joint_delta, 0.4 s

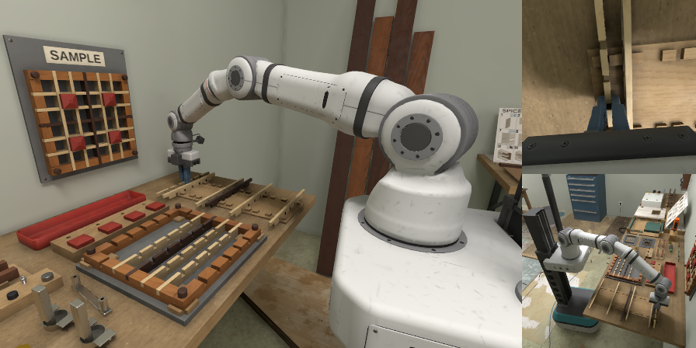R joints 25 73 44 0 63 74, 733 -312 18, 0 -1 -100, -99 14 0, 8. Torso joints 530. Base. Camera 163 481 361, 31 -90 -31, -94 -33 1

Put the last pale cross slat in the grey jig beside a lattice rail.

R501491506500503499493 B500500500
